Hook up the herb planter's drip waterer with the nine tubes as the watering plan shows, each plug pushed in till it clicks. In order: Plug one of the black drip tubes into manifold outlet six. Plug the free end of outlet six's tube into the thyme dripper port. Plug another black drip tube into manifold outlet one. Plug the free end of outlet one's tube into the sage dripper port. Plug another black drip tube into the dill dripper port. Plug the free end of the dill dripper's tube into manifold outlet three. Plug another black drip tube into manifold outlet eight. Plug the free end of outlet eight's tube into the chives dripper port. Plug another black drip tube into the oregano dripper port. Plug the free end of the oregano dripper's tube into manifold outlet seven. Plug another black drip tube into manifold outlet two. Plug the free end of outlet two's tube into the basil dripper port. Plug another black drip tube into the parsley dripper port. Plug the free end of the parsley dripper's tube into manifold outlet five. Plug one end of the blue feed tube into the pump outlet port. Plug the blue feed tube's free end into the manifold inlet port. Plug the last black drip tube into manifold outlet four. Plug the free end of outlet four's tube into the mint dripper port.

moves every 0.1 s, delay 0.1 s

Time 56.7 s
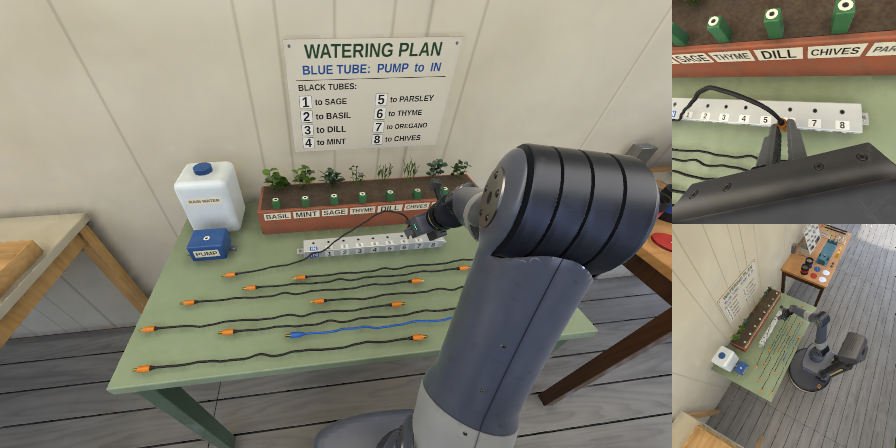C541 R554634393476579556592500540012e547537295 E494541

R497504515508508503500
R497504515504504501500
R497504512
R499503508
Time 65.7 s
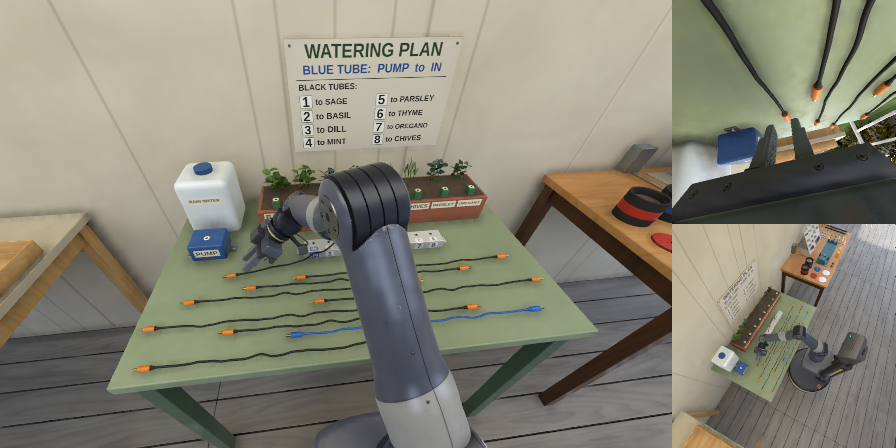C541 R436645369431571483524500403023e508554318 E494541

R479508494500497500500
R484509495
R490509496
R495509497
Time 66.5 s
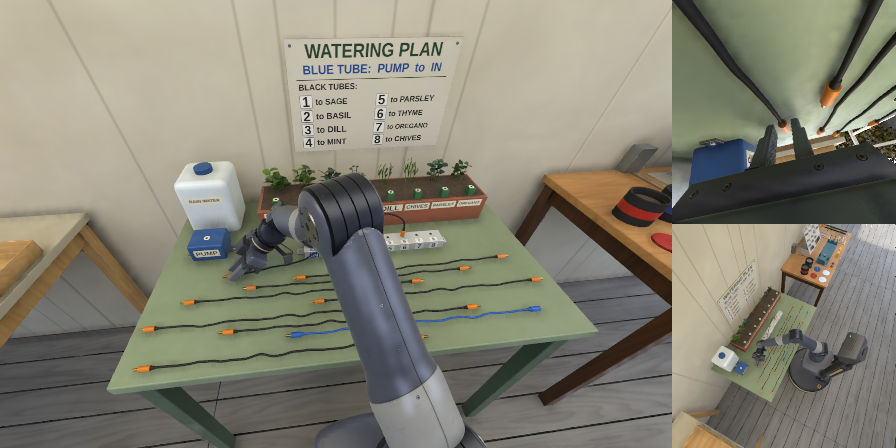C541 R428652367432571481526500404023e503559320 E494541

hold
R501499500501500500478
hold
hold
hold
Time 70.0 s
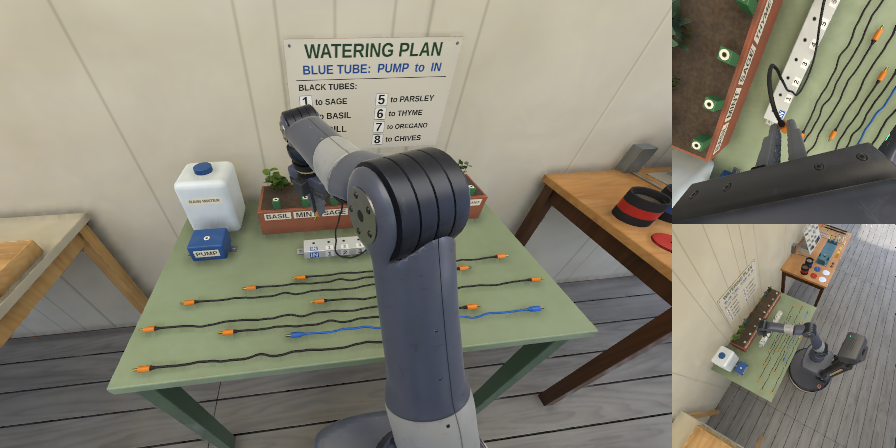C541 R494609388514598516577500436012e520541302 E494541

R540489512513490490500
R540490513514491490500
R539492517514490491500
R536496522514490492500
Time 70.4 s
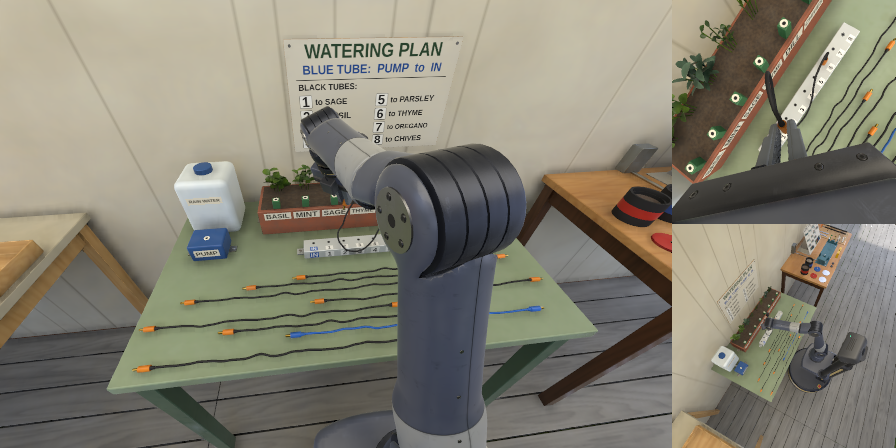C541 R511605395523590537586500448012e525537295 E494541

R529501529514491492500
R520506533514491492500
R512510536514491493500
R506511536514491495500
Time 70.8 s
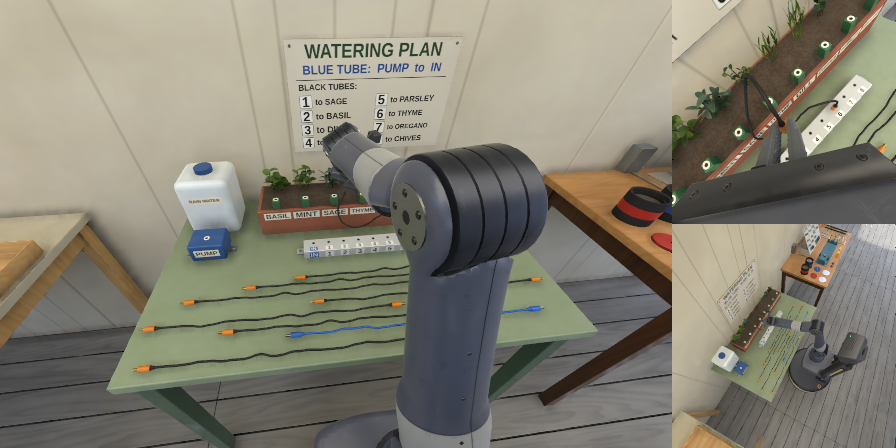C541 R521608409526577559592499461012e527537297 E494541

R503511532511493496500
R502510527507496498500
R502507521
R502504515
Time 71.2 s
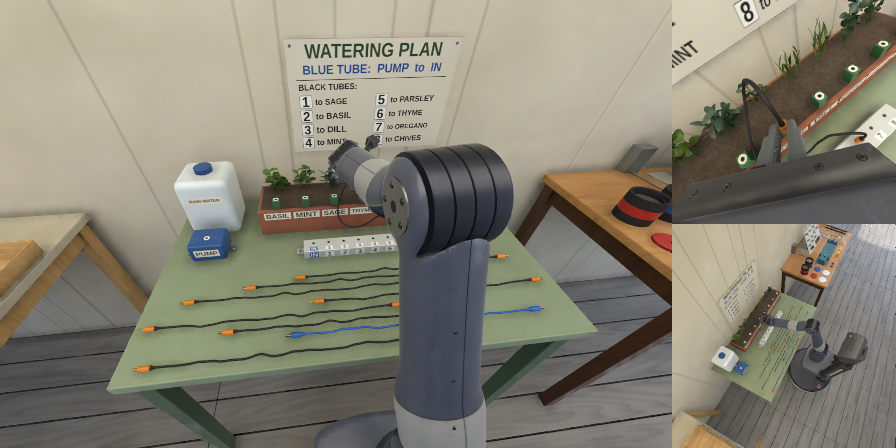C541 R522612422524569568595499467012e526541305 E494541

R502502508501500500500
R501502504
hold
hold
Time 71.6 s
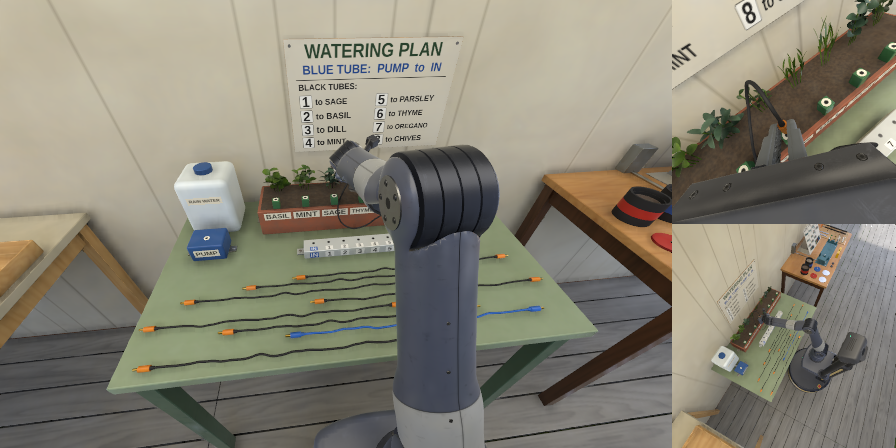C541 R522613424524568569595499467012e526542307 E494541

hold
hold
hold
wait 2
R500502499
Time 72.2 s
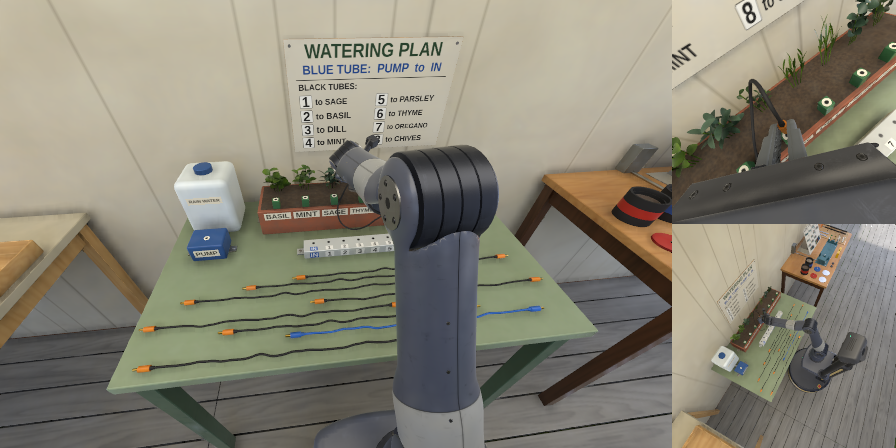C541 R522613424524568569595499467012e526542307 E494541

R500504499501500500500
R499506499
R499506499502500500500
R500506499
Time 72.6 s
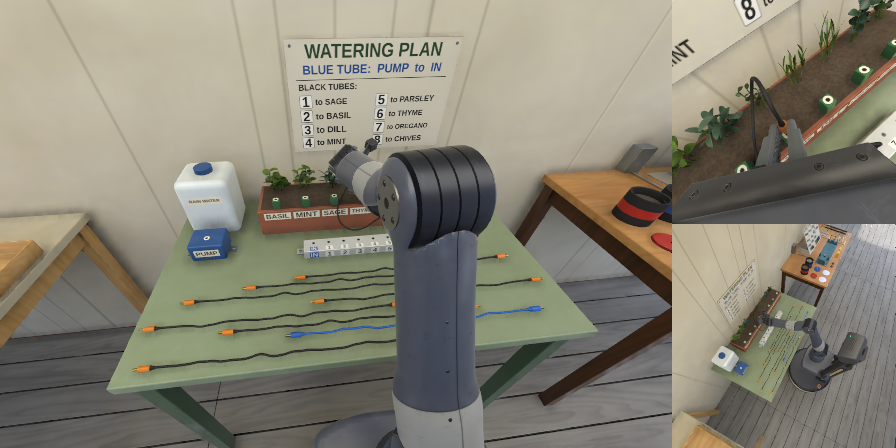C541 R521616424524567570595500467012e526543307 E494541

R501505499
R501505499
R501504499
hold
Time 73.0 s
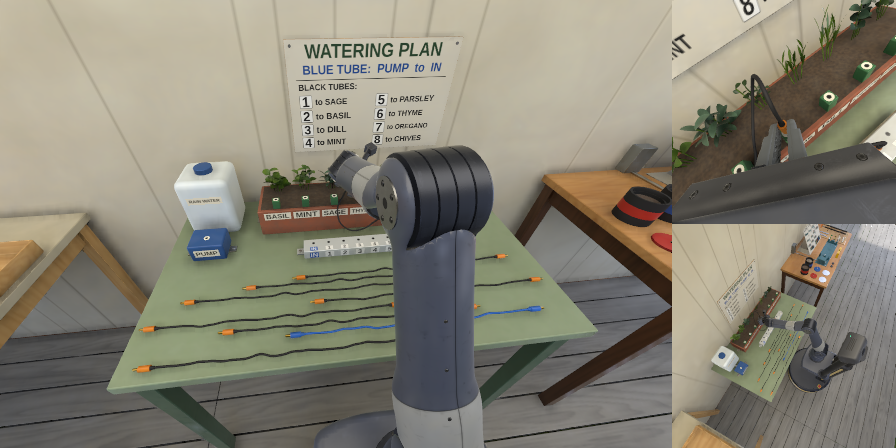C541 R521617424524566571595500467012e525543308 E494541

hold
hold
R501506499
R501509499
R501510499
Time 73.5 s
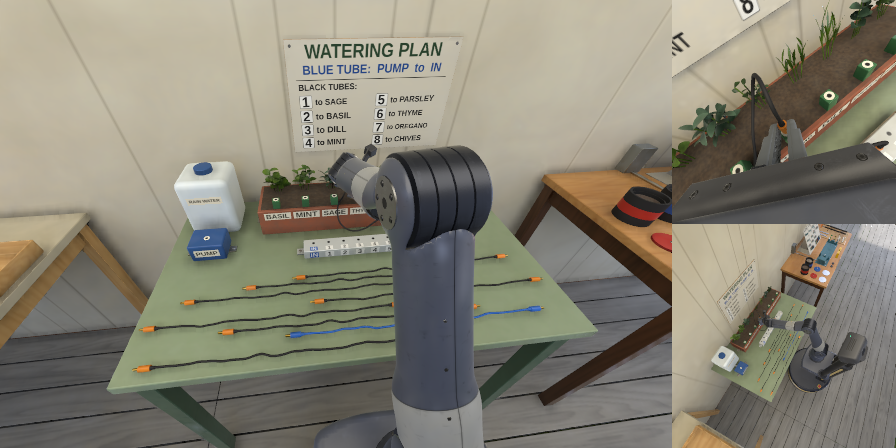C541 R521618424524566571595500467012e525543308 E494541

R501512499
R501512499498500500500
R501510499
R501505499
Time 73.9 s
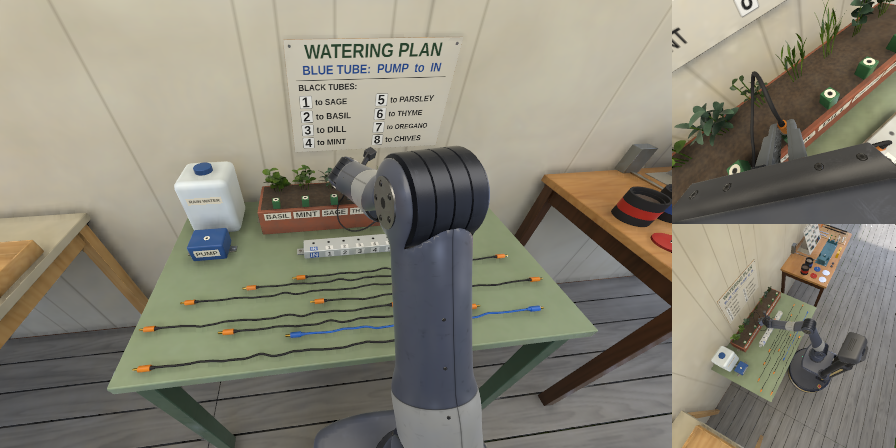C541 R521620425525565572595500468012e525544309 E494541

R501502499
hold
hold
R501501499
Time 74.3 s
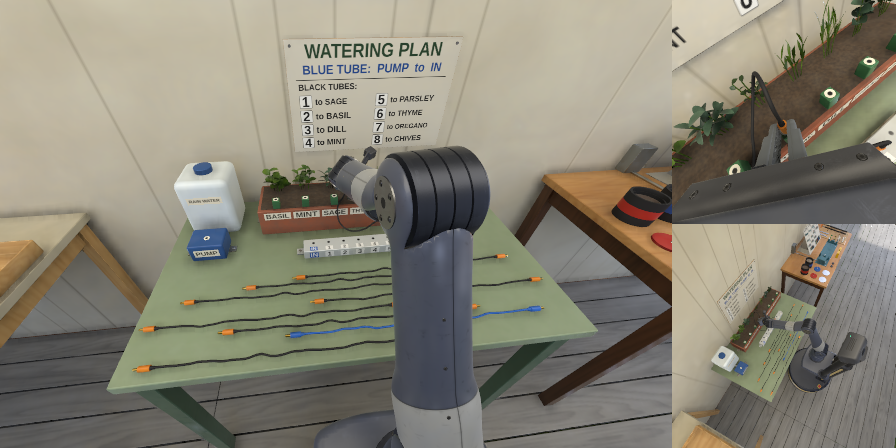C541 R521620424524566571595500468012e525543309 E494541

R501500499499500500513
hold
hold
hold
R500498498
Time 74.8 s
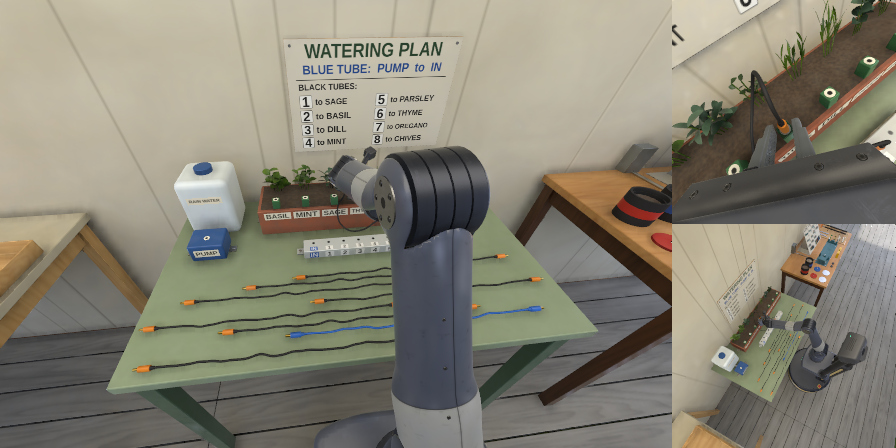C541 R521620424525567570595499468025e525544309 E494541

R499494494
R497488488
R494482481
R492477476499501500500
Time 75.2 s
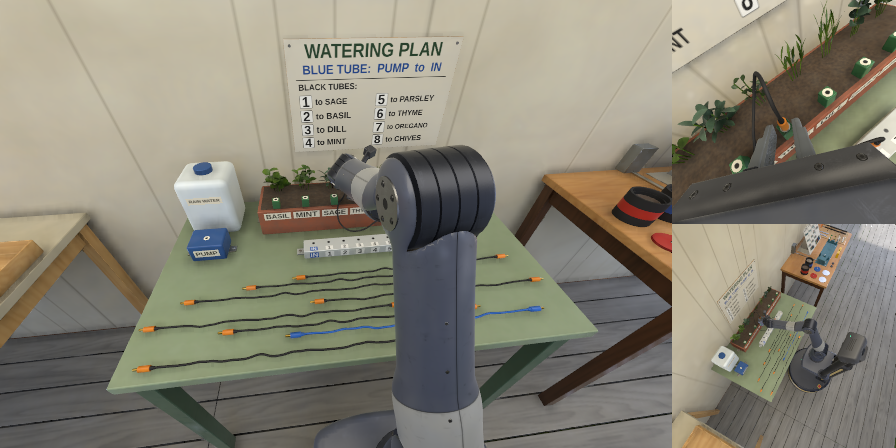C541 R520616421525567570595499468025e526541303 E494541

R491475472496503502500
R492476470493505503500
R493480473489508504500
R495484475487510506500
